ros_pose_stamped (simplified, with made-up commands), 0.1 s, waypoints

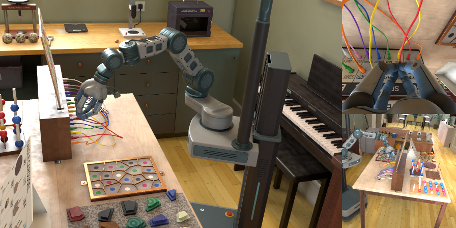R 602 269 145, 42 24 -88, 19 92 34, 0, tips 0 -9 159, 12 0 158, 0 7 157, -10 0 158. Base. Camera 37 1670 925, 12 -88 -45, -98 -17 7
pose: {position: {x: 0.6023, y: 0.2686, z: 0.1449}, orientation: {x: 0.129, y: 0.960, z: 0.152, w: 0.197}}
gripper: {position: 0.0000}
thumb: {thumb_x: 0.0000, thumb_y: -0.0095, thumb_z: 0.1587}
index: {index_x: 0.0122, index_y: 0.0000, index_z: 0.1582}
middle: {middle_x: 0.0000, middle_y: 0.0072, middle_z: 0.1572}
ring: {ring_x: -0.0100, ring_y: 0.0000, ring_z: 0.1580}
base: {forward: 0.0000, left: 0.0000, turn_left: 0.000}

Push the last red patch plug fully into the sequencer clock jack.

pose: {position: {x: 0.6114, y: 0.2743, z: 0.1429}, orientation: {x: 0.127, y: 0.959, z: 0.154, w: 0.200}}
thumb: {thumb_x: 0.0000, thumb_y: 0.0150, thumb_z: 0.1427}
index: {index_x: -0.0208, index_y: 0.0000, index_z: 0.1342}
middle: {middle_x: 0.0000, middle_y: -0.0227, middle_z: 0.1343}
ring: {ring_x: 0.0230, ring_y: 0.0000, ring_z: 0.1340}
base: {forward: 0.0000, left: 0.0000, turn_left: 0.001}
